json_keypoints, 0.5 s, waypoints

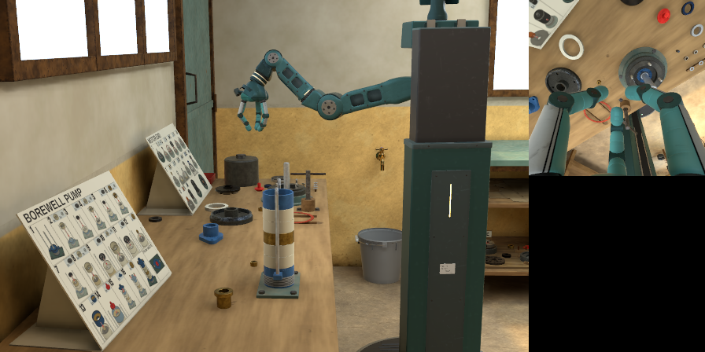R 267 570 277, -1 0 -100, 25 -97 0, 27, tips 0 -22 152, 19 11 152, -19 11 152. Base. Camera -2033 577 565, 98 -2 -20, -2 -100 -2
{"arm": {"points": [267.3, 569.8, 397.1, 260.8, 592.9, 277.2, 272.5, 547.3, 277.0], "thumb": [0.0, -22.0, 152.3], "index": [18.7, 10.8, 152.5], "middle": [-19.0, 11.0, 152.4]}, "base": [0.0, 0.0, 0.000]}

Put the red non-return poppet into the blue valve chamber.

{"arm": {"points": [265.9, 570.1, 397.1, 259.5, 593.3, 277.2, 271.3, 547.5, 277.1], "thumb": [0.0, -22.2, 152.4], "index": [19.0, 11.1, 152.6], "middle": [-19.1, 11.5, 152.6]}, "base": [108.6, 0.0, 0.001]}
